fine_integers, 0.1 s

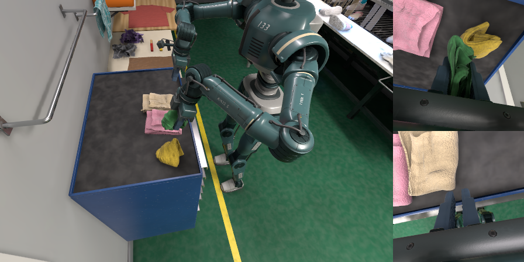R 441 -22 1076, 26 0 -97, -1 -100 0, 12. L 467 271 1097, 34 0 -94, -1 100 0, 23. Base. Camera 503 729 1639, -15 -60 -79, -98 18 4
44097,-2223,107649,-31143,83,-4044,1182,46714,27052,109742,-91,27968,-28,2342,0,0,0

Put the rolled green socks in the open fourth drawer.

44099,-2218,107642,-31144,83,-4044,1182,46715,27065,109736,-89,27966,-26,2178,-637,225,0
